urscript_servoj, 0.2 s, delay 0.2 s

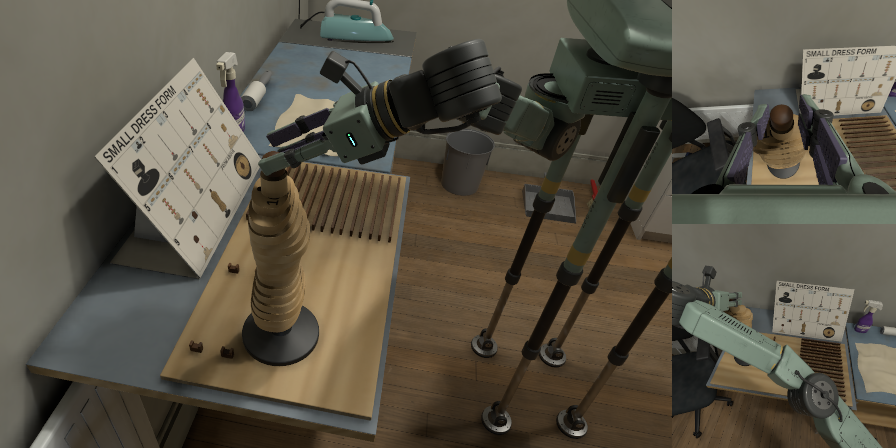R joints -42 118 -85 30 -138 102 66, 745 504 389, 83 -15 -54, -18 -98 -1, 38. Torso joints 601. Base. Camera 642 1059 756, 3 -76 -65, -100 -8 4
servoj([-0.7402, 2.0661, -1.4751, 0.5302, -2.4128, 1.7738, 1.1471])
rq_move(174)
set_torso([0.601])
set_base([0.000, 0.000, 0.0000])

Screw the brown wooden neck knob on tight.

servoj([-0.4553, 2.0512, -1.3236, 0.9446, -2.2860, 1.7165, 1.1189])
set_base([0.000, 0.000, 0.0003])
